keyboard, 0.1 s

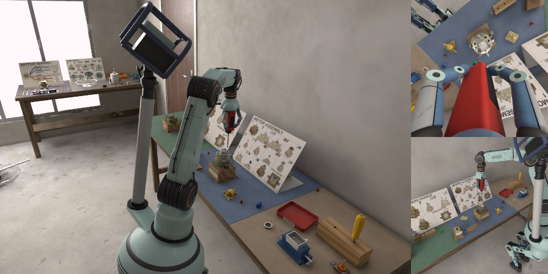R 125 544 1277, 0 100 1, 52 -1 85, 40, tips 0 -30 146, 21 13 146, -25 15 147. Base. Camera 865, 0 43 90, 100 -1 0

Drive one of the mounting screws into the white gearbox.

> x15
